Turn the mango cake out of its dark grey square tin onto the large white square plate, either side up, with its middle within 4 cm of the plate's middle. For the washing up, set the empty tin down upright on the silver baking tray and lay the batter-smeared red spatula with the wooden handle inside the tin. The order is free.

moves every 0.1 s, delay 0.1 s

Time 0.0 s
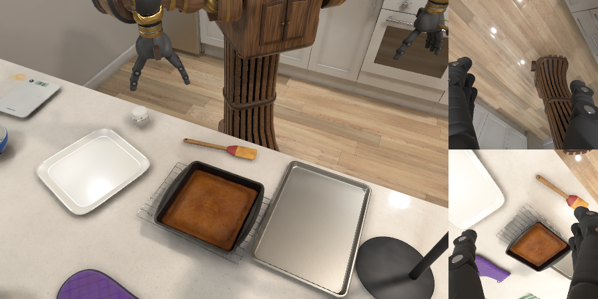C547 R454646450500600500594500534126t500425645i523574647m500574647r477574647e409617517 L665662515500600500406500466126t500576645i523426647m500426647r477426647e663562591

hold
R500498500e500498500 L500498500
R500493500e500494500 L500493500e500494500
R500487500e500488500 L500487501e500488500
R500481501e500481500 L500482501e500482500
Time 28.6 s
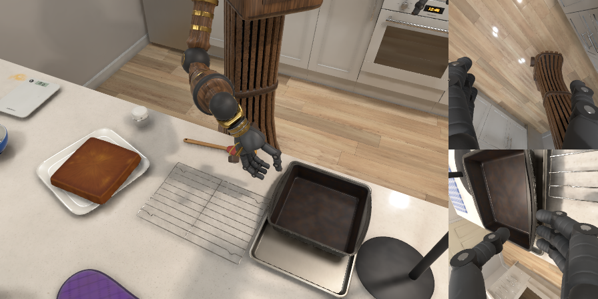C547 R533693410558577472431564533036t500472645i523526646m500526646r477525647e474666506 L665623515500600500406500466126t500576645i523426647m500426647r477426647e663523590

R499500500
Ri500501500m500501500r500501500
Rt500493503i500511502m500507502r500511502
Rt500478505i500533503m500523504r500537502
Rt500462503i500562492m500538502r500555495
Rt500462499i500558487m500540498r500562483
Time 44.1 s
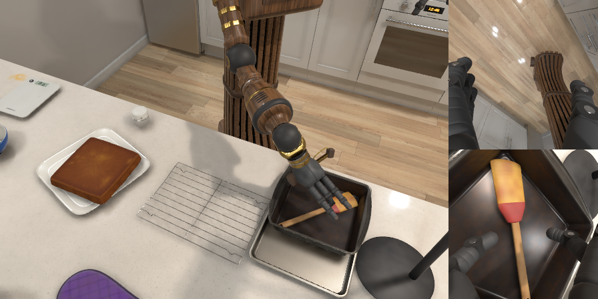C547 R571708395553580471529451417062t500458636i523600631m500538639r477600632e512655492 L665623515500600500406500466126t500576645i523426647m500426647r477426647e663523590

R482462510t500502501r500503497
R482463510r500501499
R483465509
R485469507
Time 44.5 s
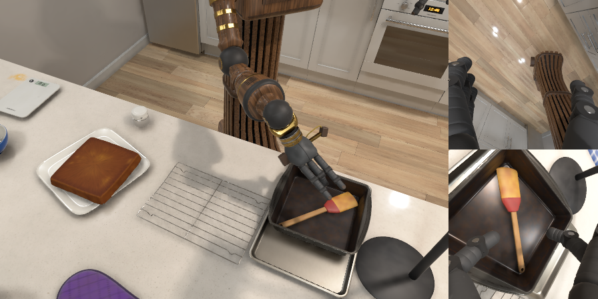C547 R564692399553580471528451417060t500460637i523600631m500538639r477603629e507660496 L665623515500600500406500466126t500576645i523426647m500426647r477426647e663523590

R488474506
R492483504
R496493502
hold
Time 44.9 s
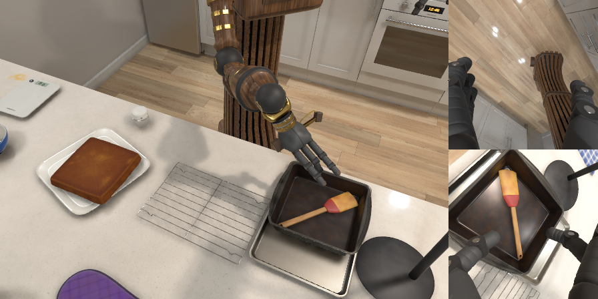C547 R559682402553580471528451417060t500460637i523600631m500538639r477603629e502661496 L665623515500600500406500466126t500576645i523426647m500426647r477426647e663523590

hold
hold
hold
hold
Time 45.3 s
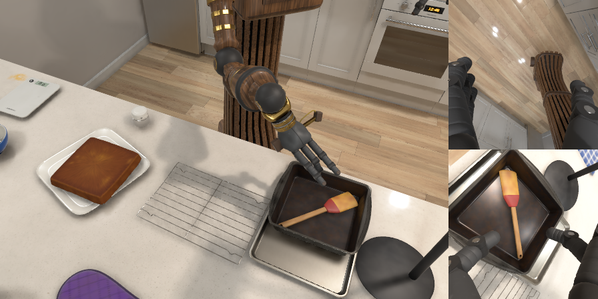C547 R559682402553580471529452417060t500460637i523600631m500538639r477603629e502661496 L665623515500600500406500466126t500576645i523426647m500426647r477426647e663523590

hold
hold
hold
hold
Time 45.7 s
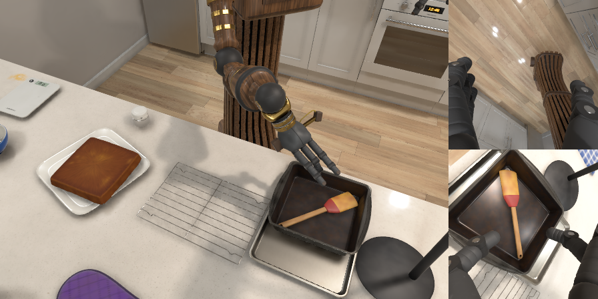C547 R559682402553580471529452417060t500460637i523600631m500538639r477603629e502661496 L665623515500600500406500466126t500576645i523426647m500426647r477426647e663523590

done
